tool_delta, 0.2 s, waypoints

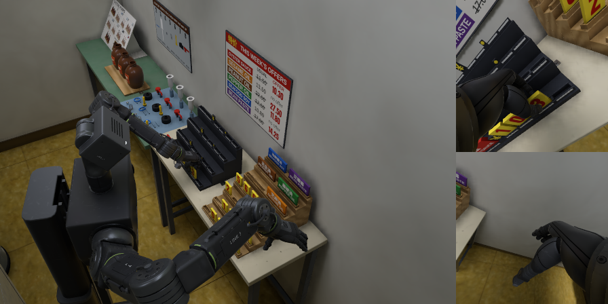R 157 938 663, 0 100 0, 98 0 19, 81, tips 13 -10 103, 18 89 104, 3 90 105, -11 90 102, -24 88 86. L -146 1283 1302, 5 100 3, -86 6 -51, 11, tips 13 -23 105, 13 -56 105, 6 -37 60, -8 -34 54, -18 -34 48. Base. Camera 1344, 0 67 74, 100 0 0

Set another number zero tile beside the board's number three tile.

R500500500500500500500 L501499490500500500501t500500500i500500500m499500501r500500501l500500501 B500500500
